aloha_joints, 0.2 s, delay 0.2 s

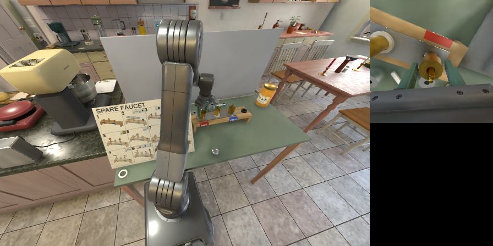R joints 26 36 85 1 59 -53, 479 -278 126, 1 0 -100, -45 89 0, 51. Torso joints 540. Base. Head -14 46. Camera -90 -20 662, 68 -16 -72, -24 -97 0
[0.458, 0.625, 1.481, 0.009, 1.025, -0.929, 0.47, 0.540, 0.000, 0.000, 0.000, -0.239, 0.798]

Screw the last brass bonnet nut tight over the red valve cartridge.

[0.458, 0.628, 1.474, 0.008, 1.034, -1.736, 0.47, 0.540, 0.000, 0.000, 0.000, -0.239, 0.798]
